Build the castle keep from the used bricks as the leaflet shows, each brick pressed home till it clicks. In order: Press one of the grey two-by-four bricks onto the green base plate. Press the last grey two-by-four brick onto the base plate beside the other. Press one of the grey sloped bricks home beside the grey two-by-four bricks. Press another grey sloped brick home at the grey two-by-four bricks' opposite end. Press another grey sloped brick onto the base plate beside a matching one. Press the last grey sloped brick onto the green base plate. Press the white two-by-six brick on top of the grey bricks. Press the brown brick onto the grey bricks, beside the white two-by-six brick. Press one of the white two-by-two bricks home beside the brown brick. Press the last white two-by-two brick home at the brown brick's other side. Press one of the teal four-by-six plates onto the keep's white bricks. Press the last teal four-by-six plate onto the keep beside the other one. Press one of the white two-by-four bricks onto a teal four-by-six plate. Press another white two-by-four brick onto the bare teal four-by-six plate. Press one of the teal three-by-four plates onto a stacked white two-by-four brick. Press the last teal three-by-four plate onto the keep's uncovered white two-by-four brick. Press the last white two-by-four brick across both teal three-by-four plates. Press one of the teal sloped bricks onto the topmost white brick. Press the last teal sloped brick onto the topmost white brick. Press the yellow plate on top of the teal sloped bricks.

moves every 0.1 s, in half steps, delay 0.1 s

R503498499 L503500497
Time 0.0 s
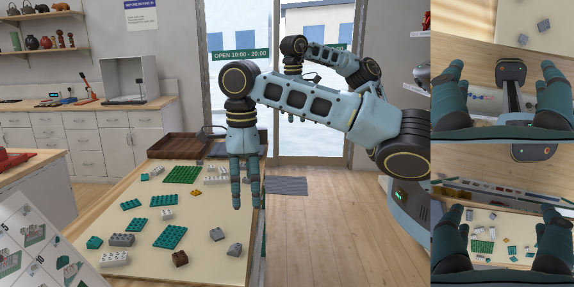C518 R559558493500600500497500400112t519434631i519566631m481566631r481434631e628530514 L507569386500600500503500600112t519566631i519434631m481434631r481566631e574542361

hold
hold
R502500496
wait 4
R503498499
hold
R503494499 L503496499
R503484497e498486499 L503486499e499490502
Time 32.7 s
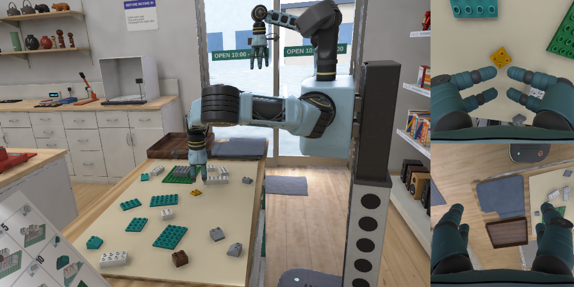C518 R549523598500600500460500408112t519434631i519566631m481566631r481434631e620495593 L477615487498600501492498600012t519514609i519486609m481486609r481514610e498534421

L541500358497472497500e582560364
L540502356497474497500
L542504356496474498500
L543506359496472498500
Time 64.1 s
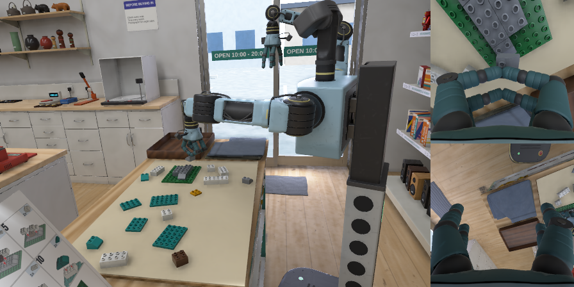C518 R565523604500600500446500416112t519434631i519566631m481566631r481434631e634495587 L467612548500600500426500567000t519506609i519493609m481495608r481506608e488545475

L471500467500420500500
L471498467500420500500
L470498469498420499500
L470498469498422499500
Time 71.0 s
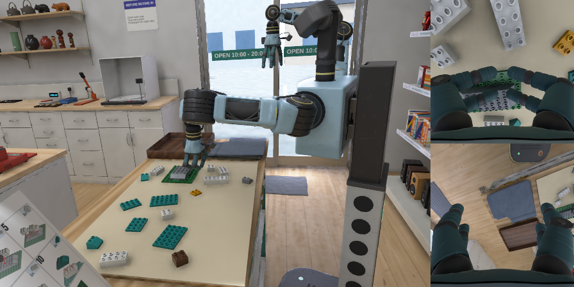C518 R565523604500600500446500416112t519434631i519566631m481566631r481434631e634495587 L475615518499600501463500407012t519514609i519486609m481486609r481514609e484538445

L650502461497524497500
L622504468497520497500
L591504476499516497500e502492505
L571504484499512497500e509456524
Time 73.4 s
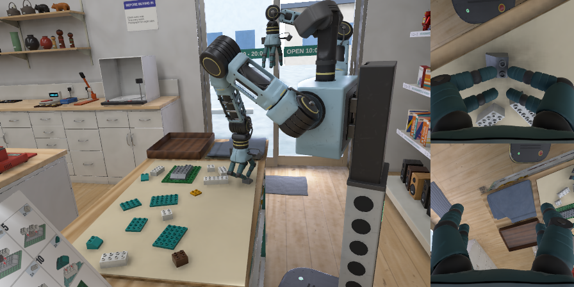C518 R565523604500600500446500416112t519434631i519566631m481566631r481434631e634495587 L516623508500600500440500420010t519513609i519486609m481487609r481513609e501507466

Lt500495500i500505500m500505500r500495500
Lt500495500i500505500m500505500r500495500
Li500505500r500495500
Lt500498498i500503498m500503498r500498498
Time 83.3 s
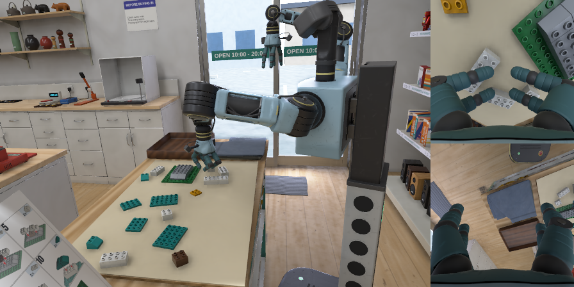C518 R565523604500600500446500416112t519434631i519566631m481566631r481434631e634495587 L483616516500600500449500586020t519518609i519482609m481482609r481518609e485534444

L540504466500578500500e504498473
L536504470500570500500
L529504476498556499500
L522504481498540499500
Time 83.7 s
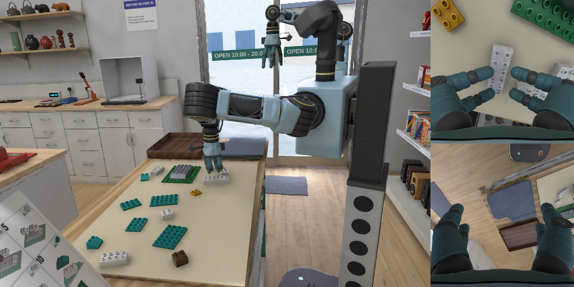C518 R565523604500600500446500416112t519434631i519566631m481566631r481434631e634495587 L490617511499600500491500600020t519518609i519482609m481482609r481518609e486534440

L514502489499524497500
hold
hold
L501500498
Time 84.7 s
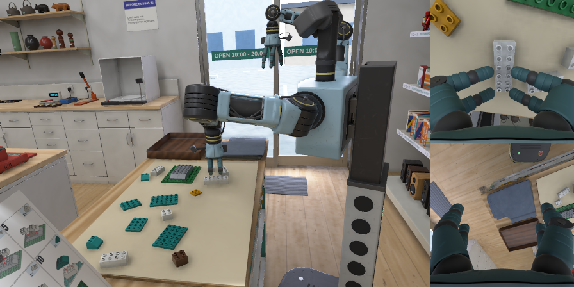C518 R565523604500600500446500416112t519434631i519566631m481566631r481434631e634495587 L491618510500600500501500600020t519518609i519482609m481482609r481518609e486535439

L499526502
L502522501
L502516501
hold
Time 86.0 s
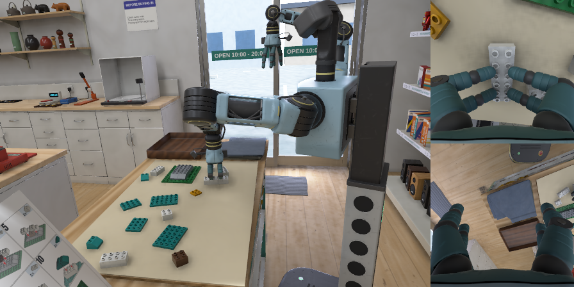C518 R565523604500600500446500416112t519434631i519566631m481566631r481434631e634495587 L491623510500600500501500600014t519515608i519484609m481484609r481515609e485537441

Lt500496498i500506497m500506497r500494497
Lm500507497
Li500507496r500493496
L501498498t500495497i500508496m500508495
L501490498r500492495
L501478498
L493460506502490501500
L482448511500476500500m500509495
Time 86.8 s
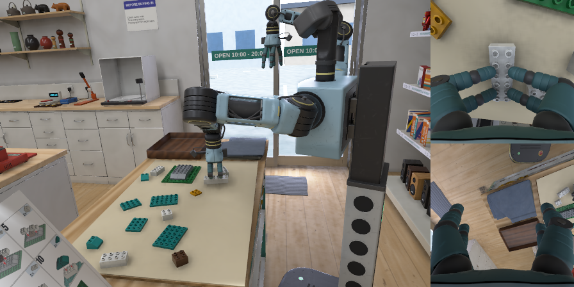C518 R565523604500600500446500416112t519434631i519566631m481566631r481434631e634495587 L491622510500600500501500600014t519515609i519484609m481485609r481515609e485536440

L468454523500456500500
L454468532500442500500e500484529
L444480540500430500500i500509495m500509494r500491494
L438486544499422502500
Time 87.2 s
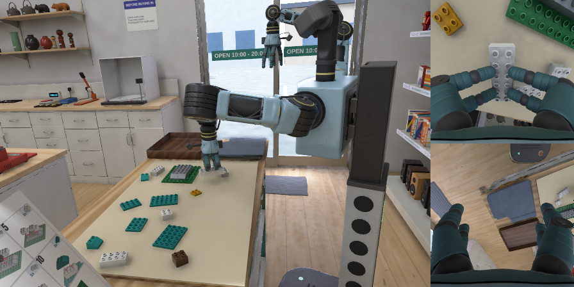C518 R565523604500600500446500416112t519434631i519566631m481566631r481434631e634495587 L486614514501600500479500598014t519515609i519484610m481485609r481515609e486534442

L435490545499418502500
L435494545499418502500
L436496543502418501500
L436498543502418501500
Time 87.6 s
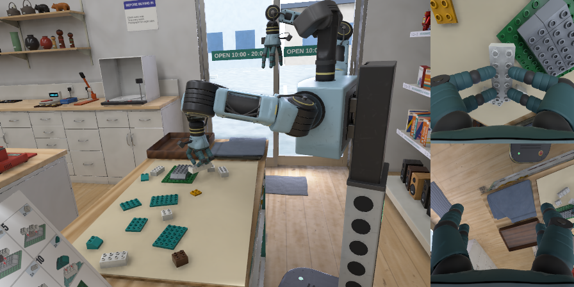C518 R565523604500600500446500416112t519434631i519566631m481566631r481434631e634495587 L474613522501600499436501577014t519515609i519484610m481485609r481515609e485534450

L440498540502424501500
L445500538501430503500
L456502528501444503500
L468506521501460503500
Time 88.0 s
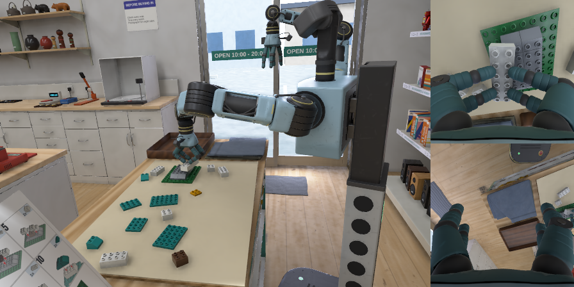C518 R565523604500600500446500416112t519434631i519566631m481566631r481434631e634495587 L463612529501600500408501539014t519515609i519484610m481485609r481515609e485536459

L482510510501478503500
L494512504
hold
hold
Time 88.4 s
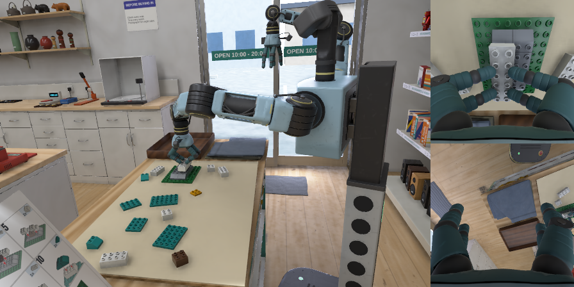C518 R565523604500600500446500416112t519434631i519566631m481566631r481434631e634495587 L459614532500600500402500522014t519515609i519484610m481485609r481515609e486538464

hold
hold
L501500498501500498500m500510493
L501502498500498496500
L501504498
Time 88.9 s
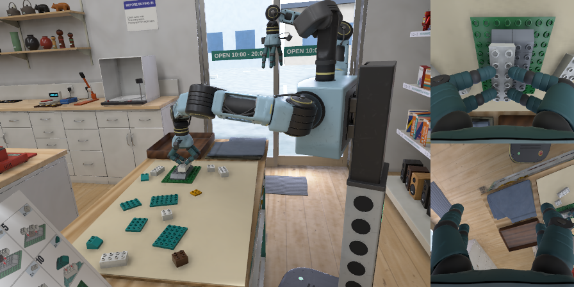C518 R565523604500600500446500416112t519434631i519566631m481566631r481434631e634495587 L459615533501600500402501521014t519515609i519484610m481485609r481515609e486538464

L501506498
hold
L503504499
L503506499
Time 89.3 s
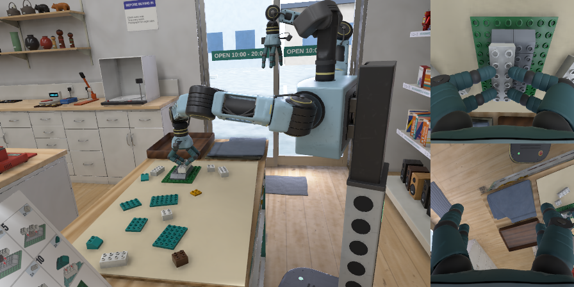C518 R565523604500600500446500416112t519434631i519566631m481566631r481434631e634495587 L459615533502600500402502521014t519515609i519484610m481485609r481515609e486539464

L502508496e501500507
L502510496
L502518496
L502524496
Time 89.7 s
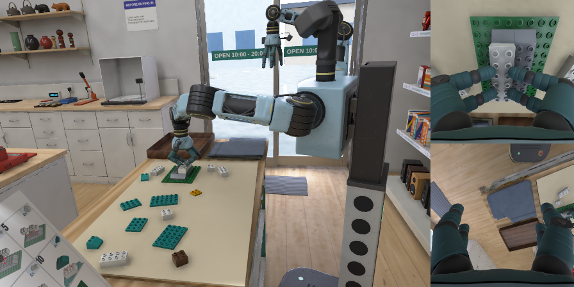C518 R565523604500600500446500416112t519434631i519566631m481566631r481434631e634495587 L459616533502600500402502521014t519515608i519484610m481485609r481515609e486538465

L502530496
L500534496i500509494m500509495r500491495
L501538494
hold
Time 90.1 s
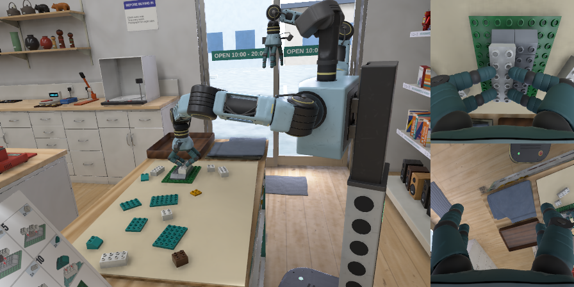C518 R565523604500600500446500416112t519434631i519566631m481566631r481434631e634495587 L459617533501600501402501521014t519515608i519485608m481485608r481515608e486539465

L501532494
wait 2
L500514496
L501500498t500496499i500507497m500507497r500493497
L501496498t500499499i500502499m500502499r500498499
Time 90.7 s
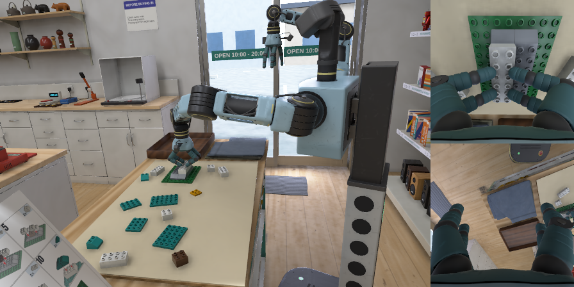C518 R565523604500600500446500416112t519434631i519566631m481566631r481434631e634496587 L459617533501600500402501521014t519515607i519485608m481485608r481515608e486539465

Lt500501500i500499500m500499500r500501500
L502494496t500503500i500497500m500497500r500503500
L502492496t500505500i500496500m500496500r500505500
L502488496i500496500m500496500
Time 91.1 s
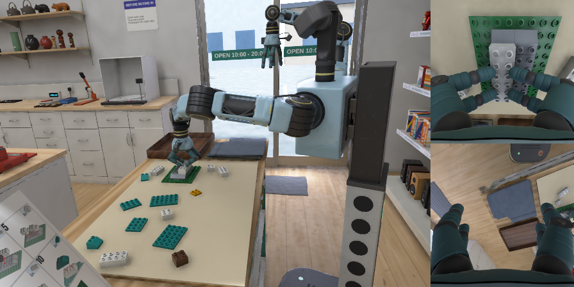C518 R564523604500600500446500416112t519434631i519566631m481566631r481434631e634496587 L459617533502600500402502521016t519516608i519484608m481484608r481516608e486539465

L501486498t500503500i500497500m500496500
Lt500502501r500502501
hold
Lt500501501i500499501m500499501
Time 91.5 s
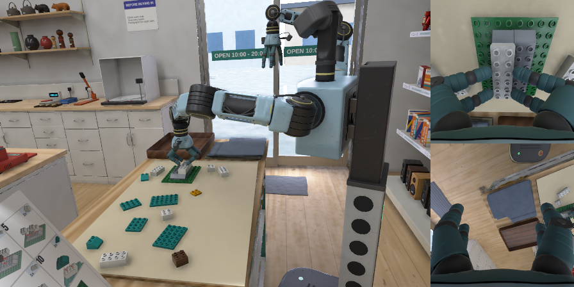C518 R565523604500600500446500416112t519434631i519566631m481566631r481434631e634496587 L459615533502600500402502521025t519521608i519480608m481479608r481520608e486538464

hold
hold
L502490477500498500500t500495500i500505500m500505500r500495500
L505484452500494500500
L506484415500488500500t500497500i500502500m500503500r500498500
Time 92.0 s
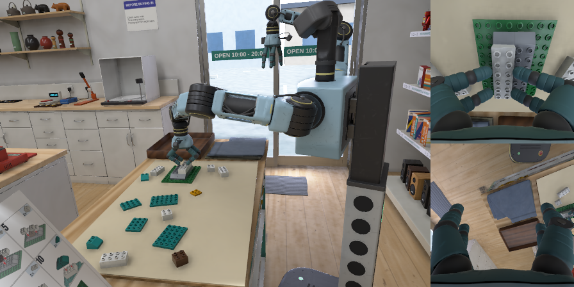C518 R565523604500600500446500416112t519434631i519566631m481566631r481434631e634496587 L459614531502600500402502520022t519519609i519481609m481480609r481519609e486538464

L506492386500482500500t500499500i500503499m500503499r500497499
L508496363500478500500i500501500m500501500r500500501
L510498350500476500500t500498499i500503498m500503498r500497499
L510498344498476499500t500496498i500505497m500505497r500495497e526524349
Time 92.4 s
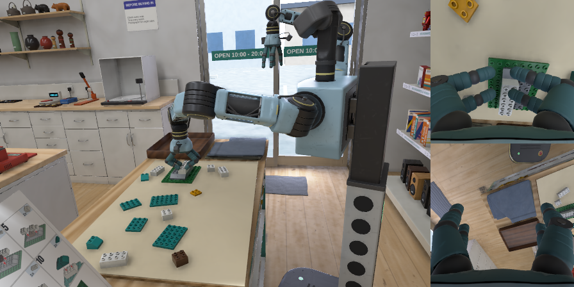C518 R565523604500600500446500416112t519434631i519566631m481566631r481434631e634496587 L460613511501600501400501509017t519517609i519484609m481483609r481516609e485534446

L511498342498476499500t500499500i500500501m500500501r500500501e538542350
L508498343498476499500t500501501r500501501
L508500343498476499500m500498502
L510502344498476499500
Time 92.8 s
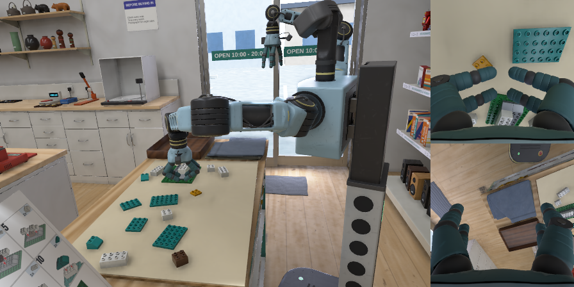C518 R565523604500600500446500416112t519434631i519566631m481566631r481434631e634495587 L461612484500600502400500495014t519516608i519485609m481485609r481515609e492539419

L511502342496476498500i500499500
L509504341496476498500
L509506341496474498500
L509508341497474501500
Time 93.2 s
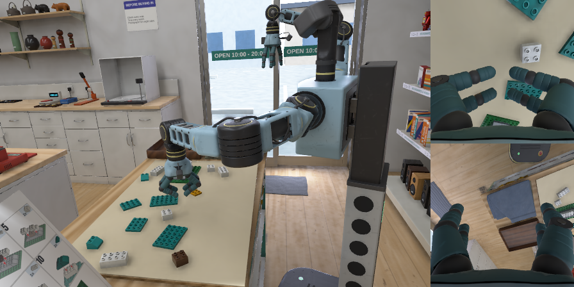C518 R565523603500600500446500416112t519434631i519566631m481566631r481434631e634495587 L463612457500600502402501481016t519516609i519484609m481484609r481515609e507549398

L511510342496476500500
L511512342496476500500
L511512342496476500500
L511512351496476500500
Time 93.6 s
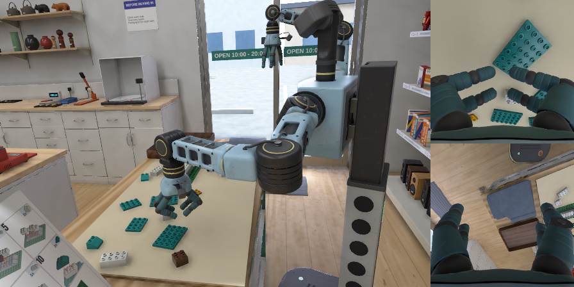C518 R565523603500600500446500416112t519434631i519566631m481566631r481434631e634495587 L464614429500600502406501466016t519516609i519484609m481484609r481516609e526559387

L511512366497478501500e561520486
L509512394498484499500e543518493
L507510422498488499500
L506508454
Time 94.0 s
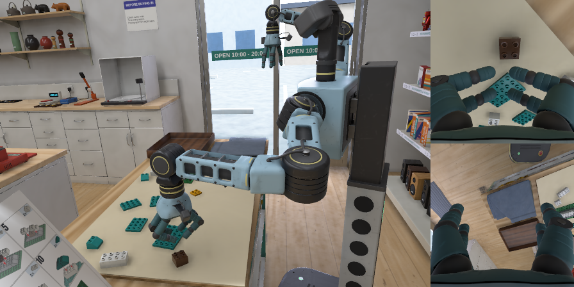C518 R565523603500600500446500416112t519434631i519566631m481566631r481434631e634495587 L465616408500600501411501455016t519516609i519484609m481484609r481516609e538563384

hold
hold
hold
hold
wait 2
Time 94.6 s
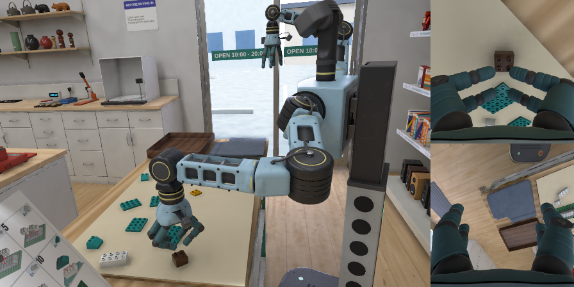C518 R564523603500600500446500416112t519434631i519566631m481566631r481434631e634495587 L466617404500600500411500454016t519516609i519484609m481484609r481516609e539564384

L502498501
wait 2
L499510502
L497520503
L497526503
L497526503
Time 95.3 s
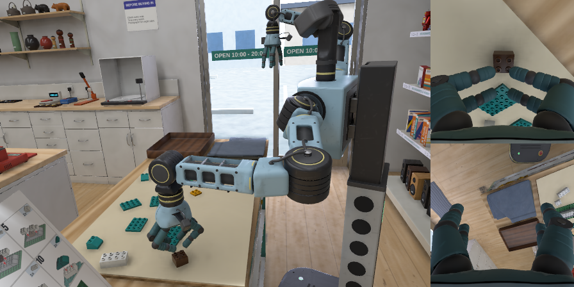C518 R565523603500600500446500416112t519434631i519566631m481566631r481434631e634495587 L465620404500600500411501454016t519516609i519484609m481484609r481516609e539563384

L499522502
L499516502499500502500
L502508501
hold
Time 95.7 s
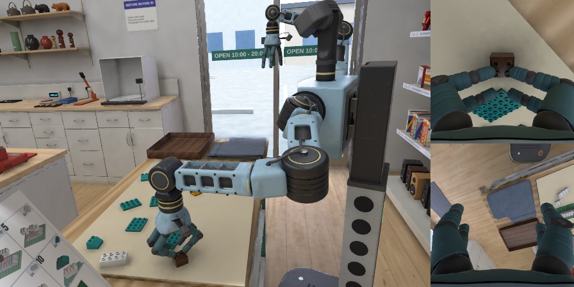C518 R564523603500600500446500416112t519434631i519566631m481566631r481434631e634495587 L464624404500600500411500453016t519516609i519484609m481484609r481516609e538563384

hold
Lt500495500i500505500m500505500r500495500
hold
Li500502500m500505500
Lt500499499i500502498m500501499r500500499
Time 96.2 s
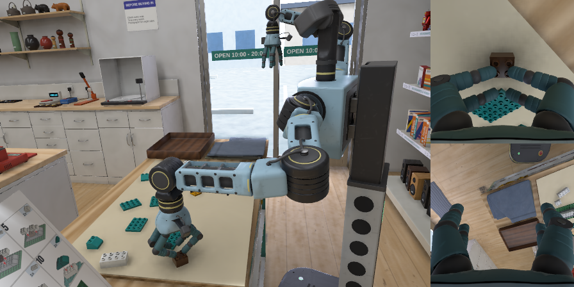C518 R565523603500600500446500416112t519434631i519566631m481566631r481434631e634495587 L465623404500600500411500453013t519514610i519485610m481488609r481512609e538563384

Lt500497497i500506496m500502497r500498497
Lt500495496i500509494m500505495r500495496
Lr500495496
Lt500494496i500509494m500504497r500496497
Lm500502499r500498499
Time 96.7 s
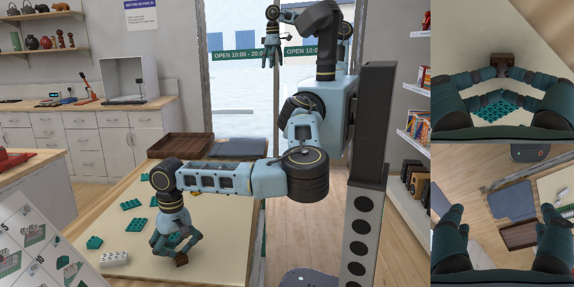C518 R565523603500600500446500416112t519434631i519566631m481566631r481434631e634495587 L465624404500600500411500453012t519514608i519486608m481493605r481507605e538563384

hold
Lt500496498i500506497m500499501r500500501
Lt500495498i500507497m500500501
Lt500494497i500508496m500501500r500498500
L502490501i500509495m500502499r500498499
L501482503
L500472520500496500500t500495497i500508495m500501500r500499500e495504502
L496468542500492500500t500497498i500506497m500498501r500502501
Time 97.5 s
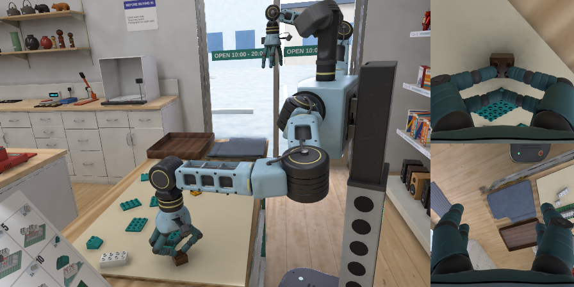C518 R564523603500600500446500416112t519434631i519566631m481566631r481434631e634495587 L464622404500600500412500453012t519513609i519486609m481493605r481507606e538563384

L492470574500486500500i500505498m500498502r500503502
L489476601500480500500i500505497
L485480623500476500500i500506496m500499500r500501500
L484482636500474500500i500507495m500501499r500499499
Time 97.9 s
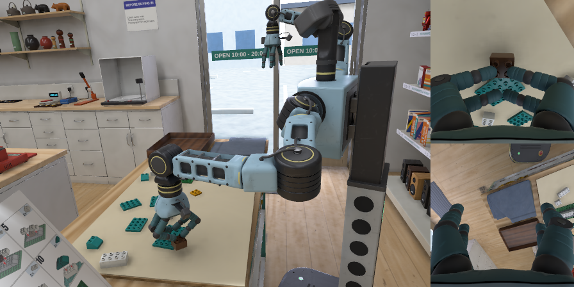C518 R565523603500600500446500416112t519434631i519566631m481566631r481434631e634495587 L463617415500600500415500447012t519513609i519486610m481492607r481509607e533562385

L483482642502472501500t500496498i500508495r500498499
L483482642503472499500t500495497i500508494m500503498r500497498
L482482644503472499500i500509494r500497498
L482482644502472501500
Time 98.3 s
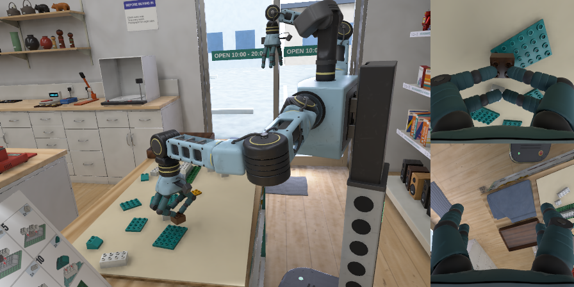C518 R564523603500600500446500416112t519434631i519566631m481566631r481434631e634495587 L459615439500600499425499434012t519514609i519486609m481492606r481508606e518555390

L484484645502472501500m500502499
L484484645502474501500e414446590
L484484645502474501500e419448604
L482484644502472501500e428452612
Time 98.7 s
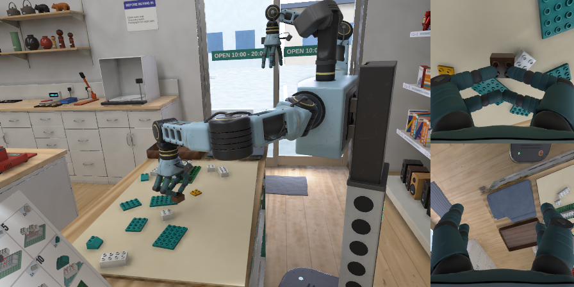C518 R564523603500600500446500416112t519434631i519566631m481566631r481434631e634495587 L456612465500600499437499422012t519514609i519486609m481493605r481507605e501546404

L482484644504472502500e438460619
L482486644504472502500
L482484644504472502500
L482486644502472501500
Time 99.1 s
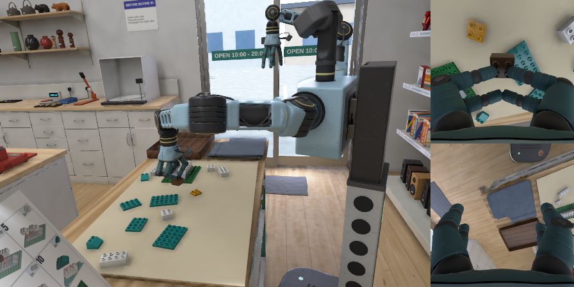C518 R565523604500600500446500416112t519434631i519566631m481566631r481434631e634496587 L452609493500600499453499412012t519514609i519486609m481494605r481507605e487537431

L482490644502472501500
L483496642502472501500
L484498636504474502500
L486498621504478502500
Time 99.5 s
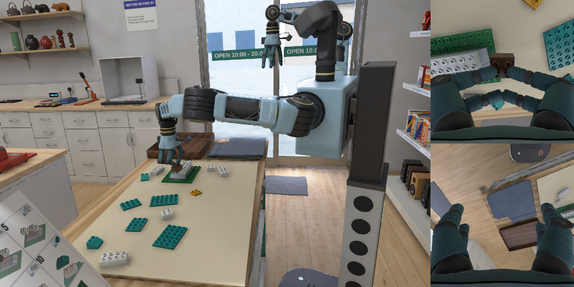C518 R565523604500600500446500416112t519434631i519566631m481566631r481434631e634496587 L449608515501600498467499406012t519514609i519486609m481494605r481507605e484537449

L489502596503482503500
L494506570503486503500
L495508540
L497510516
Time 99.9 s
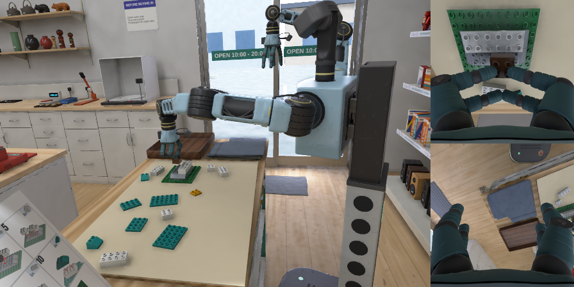C518 R565523604500600500446500416112t519434631i519566631m481566631r481434631e634496587 L447608533501600499478499402012t519514609i519486609m481494605r481507605e487541469

L499508502m500501500r500499500
Lt500497498i500506495m500498501r500502501
Lt500498499i500505496m500497501
Lr500502501
